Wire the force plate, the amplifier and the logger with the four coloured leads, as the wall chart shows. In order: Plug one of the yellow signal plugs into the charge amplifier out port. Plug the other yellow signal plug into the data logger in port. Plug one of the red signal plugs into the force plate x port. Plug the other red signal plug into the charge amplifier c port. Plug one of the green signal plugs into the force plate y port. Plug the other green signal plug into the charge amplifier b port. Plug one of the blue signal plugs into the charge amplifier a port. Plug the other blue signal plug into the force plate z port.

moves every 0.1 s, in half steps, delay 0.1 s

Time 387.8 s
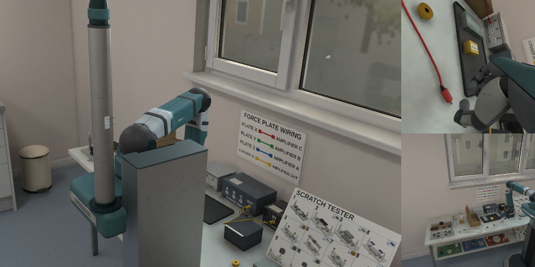C521 R512744620534594493513503599012t517528607i518566608m506543574e502606608

hold
R494516499500498500500
R487532499
R487538499500498500500
R492538500500498500500
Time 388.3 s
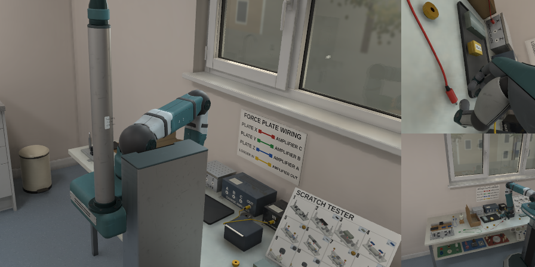C521 R510749620534594493512503599012t517528607i518566608m506543574e502612610

R494532501
R496526501
R498520500
R500516500
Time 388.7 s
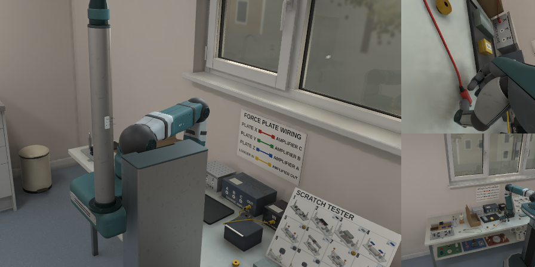C521 R509756620534594494512503599012t517528607i518566608m506543574e502618611

R500508500
hold
Ri500501502
Rt501500500
Rt501505500i500497502
hold
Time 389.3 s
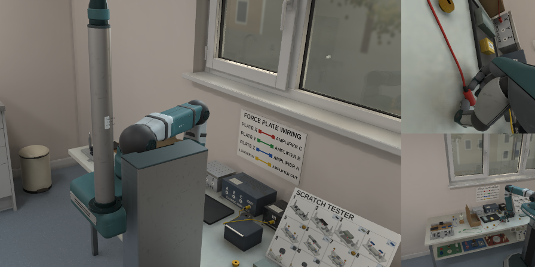C521 R509756620534594494512502599011t517528606i518564606m506543574e501619611

Ri500496501
Rt500502500i500496501
Rt500502500
Rt500502500i500496501
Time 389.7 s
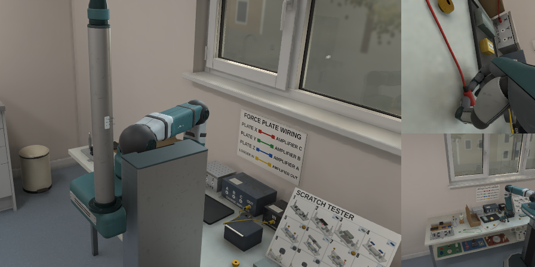C521 R509756621534594494512502599004t518533606i518561607m506543574e501619611

Rt500499499i500500501
Rt500502498i500497499m500500498
Rt501505497i501494498m500500497
Rt501506497i501493497m500500497
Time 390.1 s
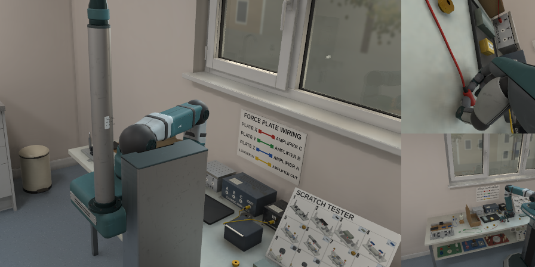C521 R509756621534594494512502599003t518534605i518560606m506543573e501619611

Rt501507498i501493498m500500497
Rm500500497
Rm500500497
Ri501493498m500500497
